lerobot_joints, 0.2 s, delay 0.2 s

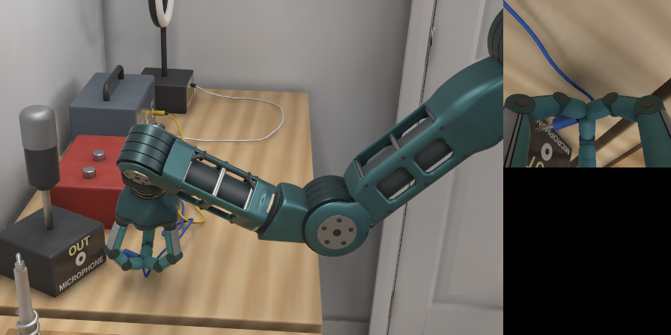R joints -10 39 79 -45 -107 -105, 595 12 34, 10 -2 -100, -15 99 -3, 1, tips 0 -9 136, 6 3 135, -9 5 137. Torso joints 661. Base. Camera 331 883 649, 11 -89 -44, -99 -13 3
{"j1.pos": -10.2, "j2.pos": 38.7, "j3.pos": 78.9, "j4.pos": -44.6, "j5.pos": -107.2, "j6.pos": -104.6, "grip.pos": 1, "thumb_x.pos": 0.0, "thumb_y.pos": -9.3, "thumb_z.pos": 135.6, "index_x.pos": 5.7, "index_y.pos": 3.3, "index_z.pos": 135.3, "middle_x.pos": -9.3, "middle_y.pos": 5.4, "middle_z.pos": 136.9, "t1.pos": 661.0, "forward.pos": 0.0, "left.pos": 0.0, "turn_left.pos": 0.0}

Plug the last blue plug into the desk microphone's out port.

{"j1.pos": -10.1, "j2.pos": 41.7, "j3.pos": 71.8, "j4.pos": -44.2, "j5.pos": -105.4, "j6.pos": -103.1, "grip.pos": 0, "thumb_x.pos": 0.0, "thumb_y.pos": -1.7, "thumb_z.pos": 130.4, "index_x.pos": -3.7, "index_y.pos": -2.1, "index_z.pos": 127.2, "middle_x.pos": 2.9, "middle_y.pos": -1.6, "middle_z.pos": 127.3, "t1.pos": 661.0, "forward.pos": 0.0, "left.pos": 0.0, "turn_left.pos": 0.0}
